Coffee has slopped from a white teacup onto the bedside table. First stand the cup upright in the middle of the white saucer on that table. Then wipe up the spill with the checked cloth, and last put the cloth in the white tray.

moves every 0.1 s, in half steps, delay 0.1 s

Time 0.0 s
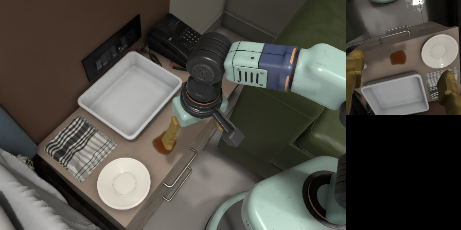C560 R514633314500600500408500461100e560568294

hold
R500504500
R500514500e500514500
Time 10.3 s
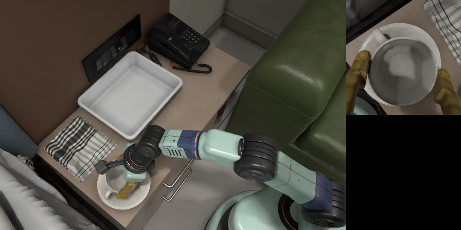C560 R471688308463593497492500600085e540620296

hold
R502502499
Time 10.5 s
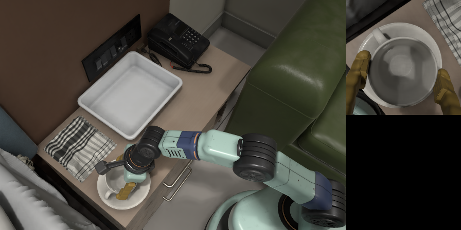C560 R471689308462593497492500600086e540620296

hold
hold
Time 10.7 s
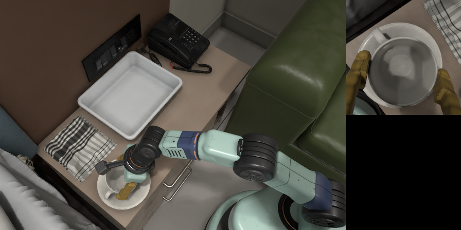C560 R471689308462593497492500600086e540620296

hold
R500502500500500500514
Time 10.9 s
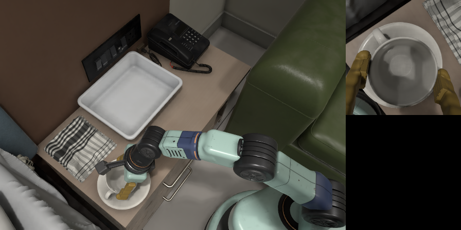C560 R471689308462593497492500600085e540620296

hold
hold
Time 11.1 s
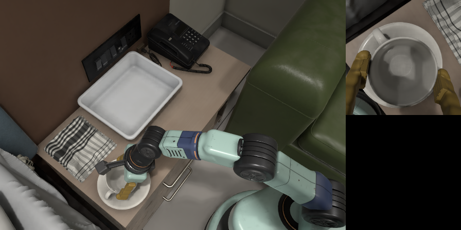C560 R471689308462593497492500600085e540620296

hold
hold
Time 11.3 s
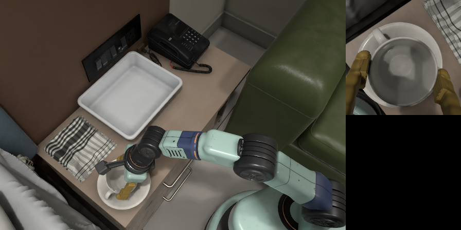C560 R471689308462593497492500600089e540620296

hold
hold
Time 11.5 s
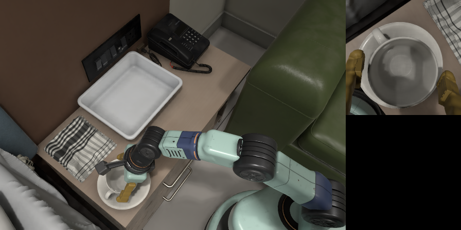C560 R471689308462593497492500600100e540620296

hold
R499486502501502502500
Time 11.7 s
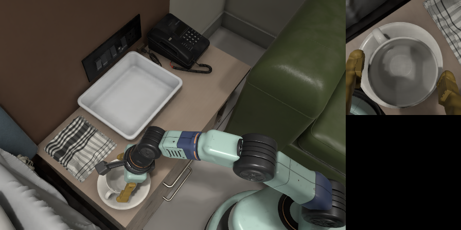C560 R471689308462593497492500600100e540620296

R495468506499504504500
R482454518499510511500
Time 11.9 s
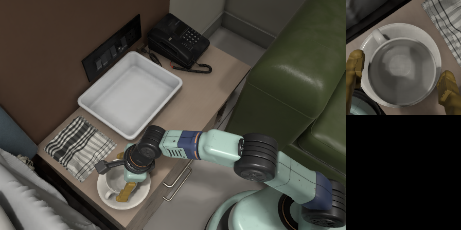C560 R471687308462592497493500600100e540620296

R468450533499516517500
R454468549501522523500
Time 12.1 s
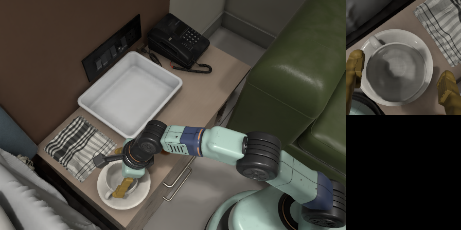C560 R468682311457590499497500600100e541618297

R444492558502524527465
R438512564504524526500
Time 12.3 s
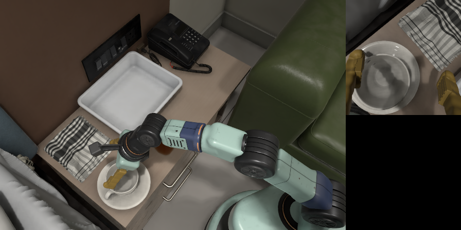C560 R463680316450587502505500600100e541620298

R440526564504524526500
R448544557505522524500
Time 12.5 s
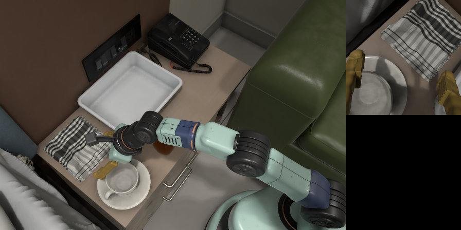C560 R457681322443582507513500599100e539624300

R455554547506518519500
R466548533504512513500
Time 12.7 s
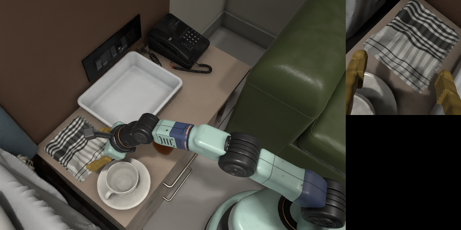C560 R452686328438577513521500598083e536630302

R479534521503508510500
R491518511
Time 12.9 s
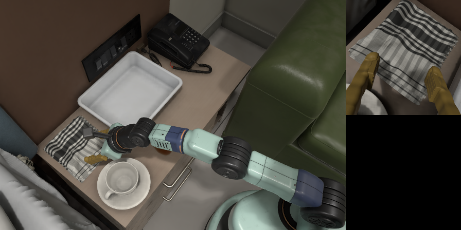C560 R449691331435575516524500597065e534638303

hold
R499500502
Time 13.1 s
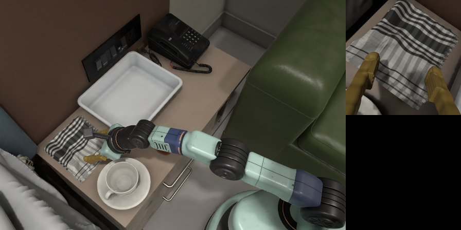C560 R448693332434573517525500597065e533640304

hold
R500500500
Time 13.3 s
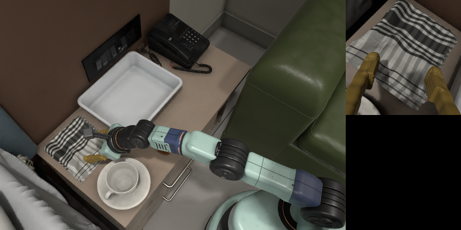C560 R448692332434573517525500597065e533640304

R500508500
R500518500
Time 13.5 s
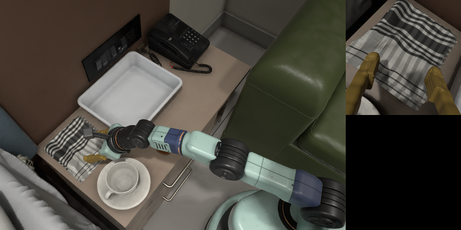C560 R448693332434573517525500597065e533641304

R500528500
R500532500
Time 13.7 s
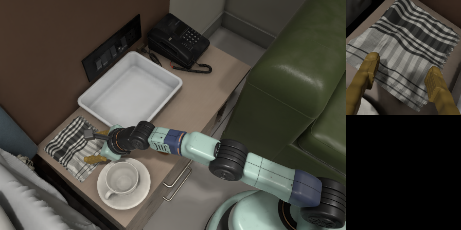C560 R448695332434573517525500597065e533642304

R500530500
R500522500
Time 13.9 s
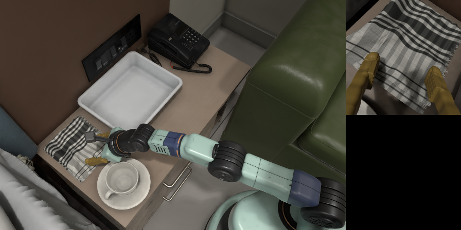C560 R448698332434573517525500597065e533644304

R500514500500500500488
hold
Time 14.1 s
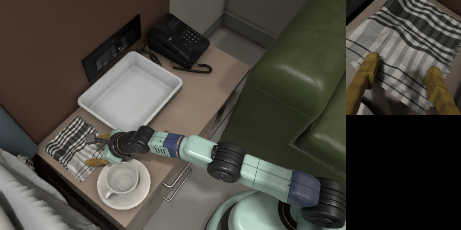C560 R448700332434573517525500597065e533645304

R500508500499498498490
hold
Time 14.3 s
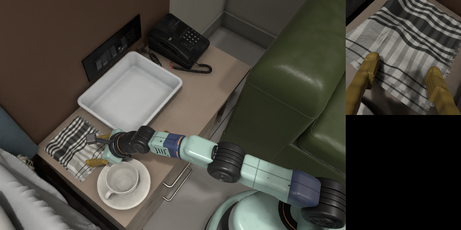C560 R448700332434573517525500597061e533646304

R502508499499500498490
R502508501501500498490
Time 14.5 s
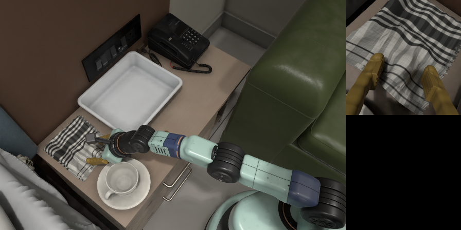C560 R447700332434573516525501597053e533646304

R502508499501500498490
R502508499499498498490
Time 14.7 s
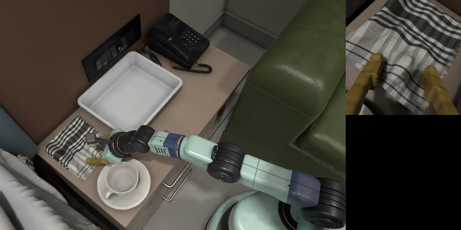C560 R448700332434573517525500597052e533646304

R502508499499498498490
R502510501501500498490
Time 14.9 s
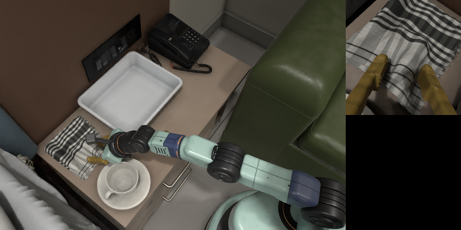C560 R448700332434573516524501597043e533646304

R501510502501500498490
R500510500499498498490
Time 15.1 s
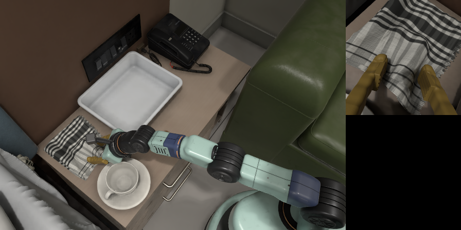C560 R448700332434573516524500597045e533646304

R502510499499498498490
R502510501501500498490
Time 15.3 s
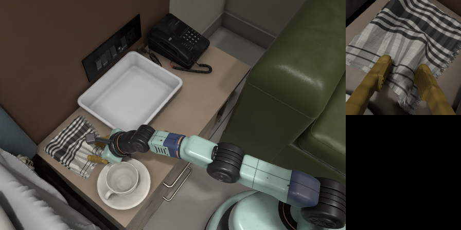C560 R447700332434573516524501597034e533647304

R502510499501500498490
R502510499499500498490
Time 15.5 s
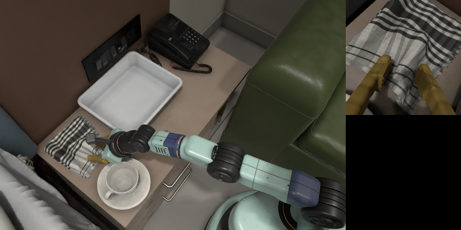C560 R447700332434573516524500597035e533647304

hold
hold
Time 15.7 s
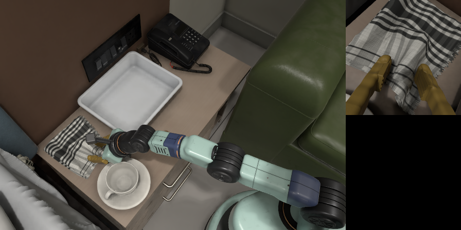C560 R447700332434573516524501597034e533647304

hold
R502510501501500498490
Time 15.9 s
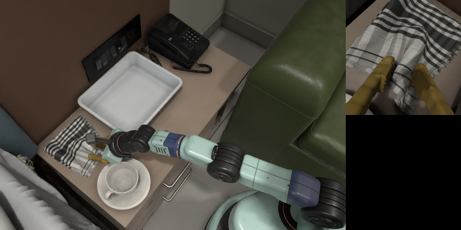C560 R447700332434573516524501597025e533647304

R502510501501500498490
R502510499499500498490
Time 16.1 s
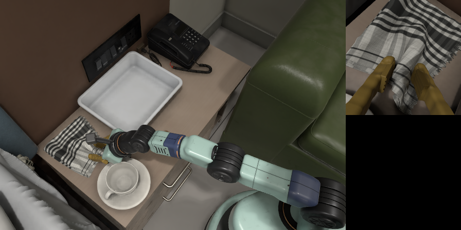C560 R448700332434573516524500597025e533647304

hold
R502508501499500498491
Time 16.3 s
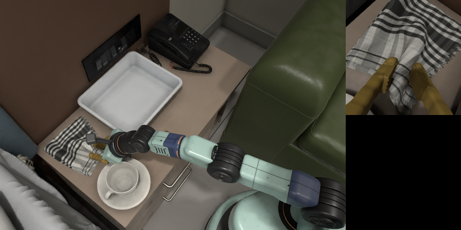C560 R447700332434573516524501597015e533647304

R502508501501500498493
R501508502501500498493
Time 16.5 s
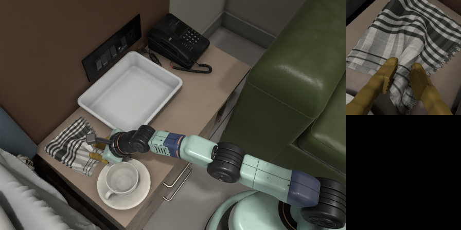C560 R448700332434573516524500597015e533647304

R500508500500500500494
R500506500500500500500
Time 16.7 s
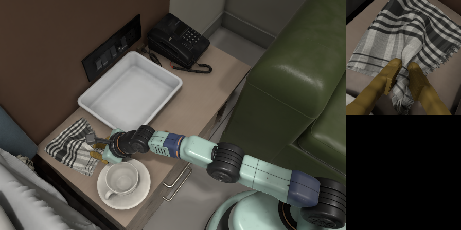C560 R448701332434573516524500597006e533647304

hold
hold
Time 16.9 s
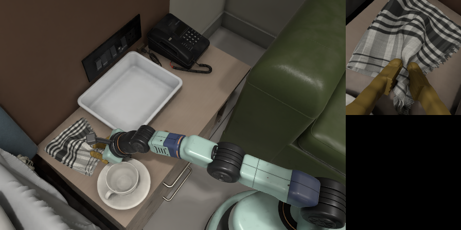C560 R448701332434573516524500597005e533646304

R504490499
R508470498499498498490
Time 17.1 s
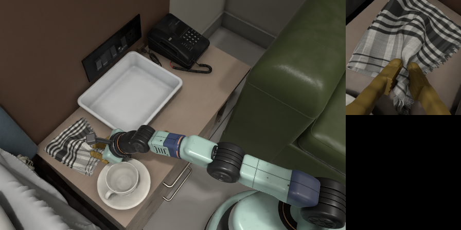C560 R448700332434573516524500597005e533647304

R513436496
R520408496500498500500
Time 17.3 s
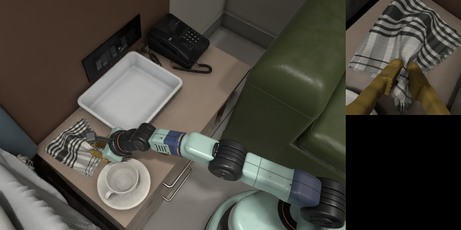C560 R448696332434574516523500597005e533643304

R524392495
R524388495500496500500
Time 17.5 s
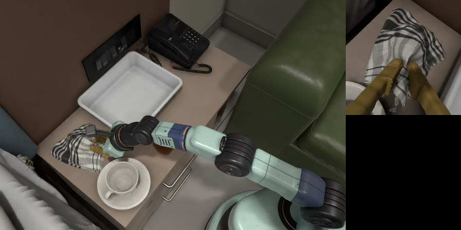C560 R451686331434574515523500597005e535634304

R530390495500492500500
R537392499500488500500
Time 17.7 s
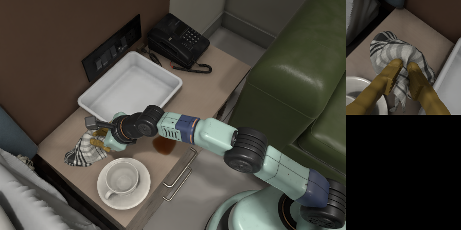C560 R453674331434574514521500598005e538626303

R549398504499482498500
R561408509499476496500
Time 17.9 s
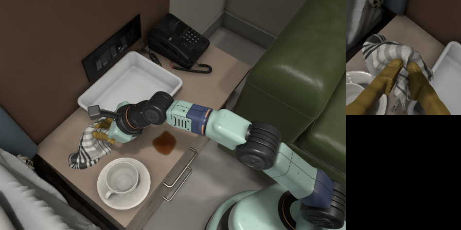C560 R458663331433573511516500599005e542620303

R570430510500470492500
R574456511500466487500
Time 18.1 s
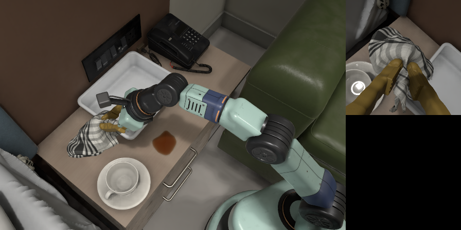C560 R464654332433575505507500600005e547615304

R572488510501466481500
R569514507501468477500
